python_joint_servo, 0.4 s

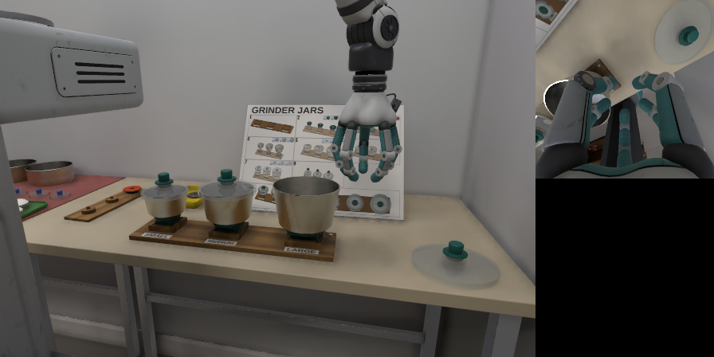R joints 47 43 100 0 36 132, 433 -396 176, 0 -1 -100, -100 -3 0, 48, tips 0 -32 147, 30 -10 147, 19 26 147, -19 26 146, -30 -10 147. Torso joints 834. Base. Camera -237 -368 346, 93 23 -27, 24 -97 -1
arm.servo_j([0.814, 0.757, 1.751, -0.007, 0.630, 2.308])
arm.gripper.move(0.048)
arm.move_thumb(0.000, -0.032, 0.147)
arm.move_index(0.030, -0.010, 0.147)
arm.move_middle(0.019, 0.026, 0.147)
arm.move_ring(-0.019, 0.026, 0.146)
arm.move_little(-0.030, -0.010, 0.147)
torso.move(0.834)
base.move(0.000, 0.000, 0.000)

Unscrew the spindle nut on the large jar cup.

arm.servo_j([0.668, 0.673, 1.941, -0.002, 0.525, 2.823])
arm.gripper.move(0.049)
arm.move_index(0.030, -0.009, 0.147)
